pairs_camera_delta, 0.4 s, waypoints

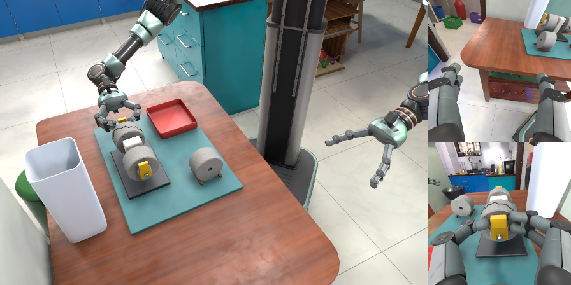R -262 -52 959, 45 69 -56, -89 33 -31, 32, tips 0 -25 130, 12 24 131, -12 24 131. L 345 45 827, -78 63 0, -50 -62 60, 126, tips 0 75 145, 12 -74 147, -12 -74 147. Base. Camera 731, -3 -72 -69

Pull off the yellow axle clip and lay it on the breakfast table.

R: position x=+0 y=+0 z=+0 grip=-24 thumb thumb_x=+0 thumb_y=+3 thumb_z=-2 index index_x=+0 index_y=-8 index_z=-2 middle middle_x=+0 middle_y=-8 middle_z=-2 | L: position x=+0 y=+0 z=+0 | base forward=+0 left=+0 turn_left=+0.0
